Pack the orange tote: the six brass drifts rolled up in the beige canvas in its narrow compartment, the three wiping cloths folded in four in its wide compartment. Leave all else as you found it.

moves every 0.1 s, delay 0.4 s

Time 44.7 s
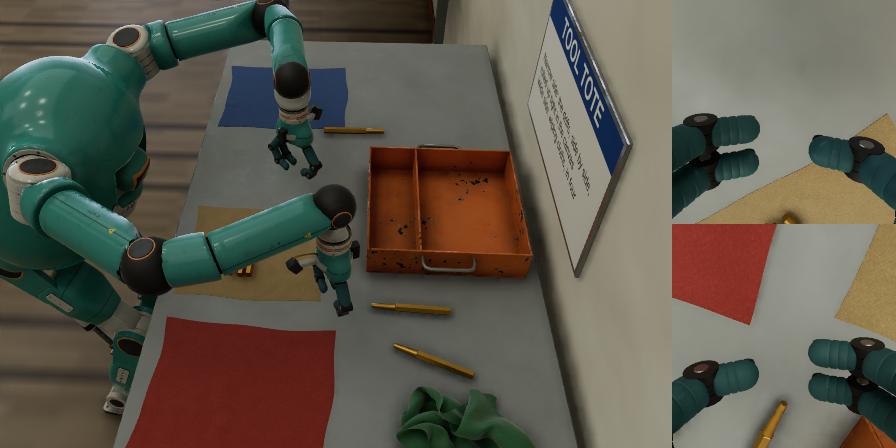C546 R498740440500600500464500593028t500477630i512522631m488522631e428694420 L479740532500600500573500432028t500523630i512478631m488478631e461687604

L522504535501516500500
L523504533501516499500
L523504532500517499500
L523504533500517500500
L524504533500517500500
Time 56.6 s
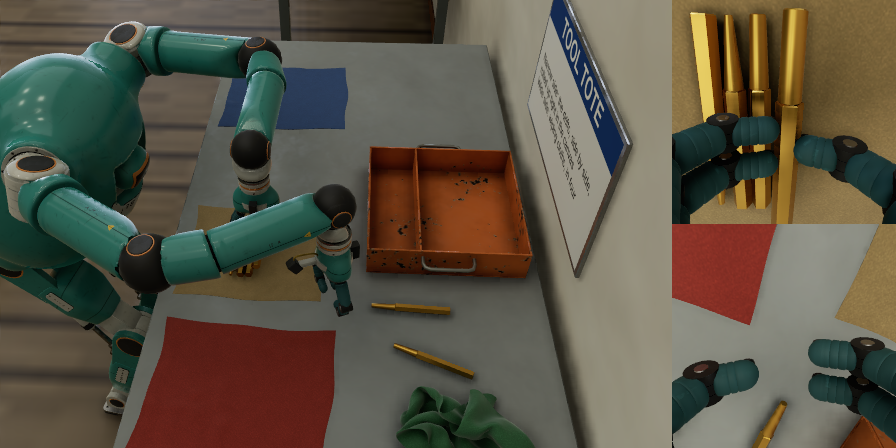C546 R498740440500600500464500593028t500477630i512522631m488522631e427693420 L461748485500600500600500494008t500514630i512489631m488489631e459689559

hold
hold
hold
L499500500
L499502500
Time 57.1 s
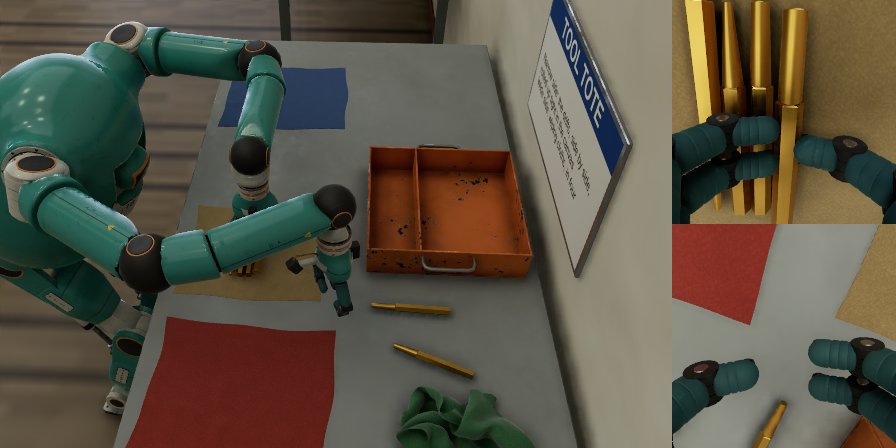C546 R498740440500600500464500593028t500477630i512522631m488522631e427693420 L461750484500600500600500496008t500514630i512489631m488489631e459691559

L499503500
L499502500
hold
hold
L500500500t500493496i500505498m500505498
Lt500498499i500502499m500502499
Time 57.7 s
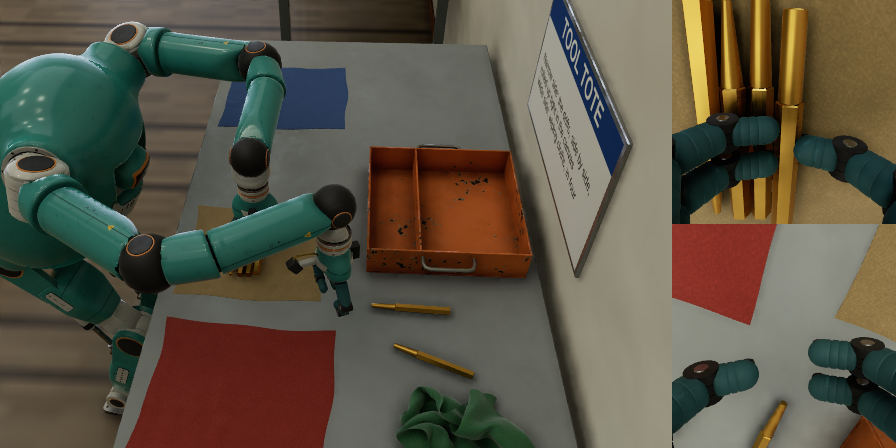C546 R498740440500600500464500593028t500477630i512522631m488522631e427693420 L461752484500600500600500496008t500514630i512489631m488489631e459691559

Lt500501500i500499500m500499500
Lt500503500i500498500m500498500
Lt500504500i500496500m500496500
Lt500507500i500492500m500492500
Lt500507500i500491500m500491500
hold
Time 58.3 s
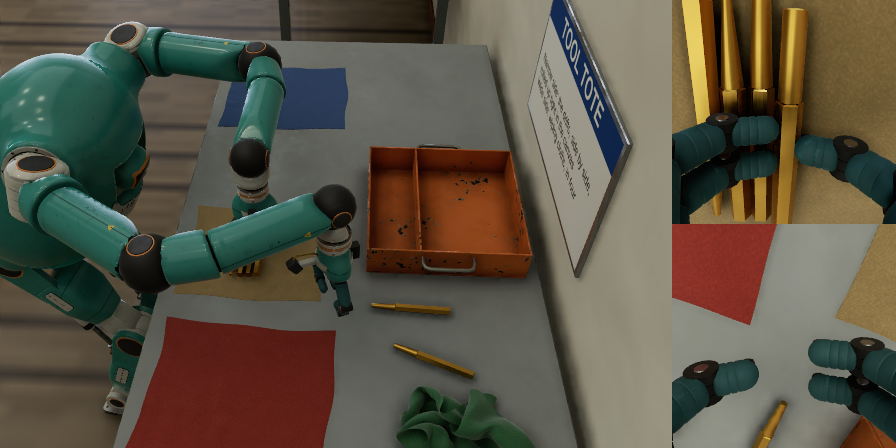C546 R498740440500600500464500593028t500477630i512522631m488522631e427693420 L460752484500600500600500496010t500515630i512488631m488488631e459691559

Lt500502500
hold
hold
hold
hold
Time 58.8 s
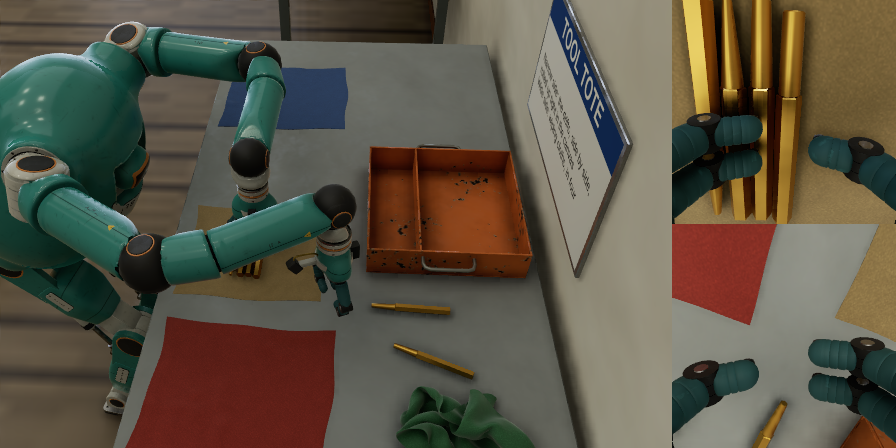C546 R498740440500600500464500593028t500477630i512522631m488522631e427693420 L460752484500600500600500496027t500523630i512479631m488479631e459691559

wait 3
L500494500
L500488501
L500482505
L499481512
L498485525
L498492539
L497497548
L497499551
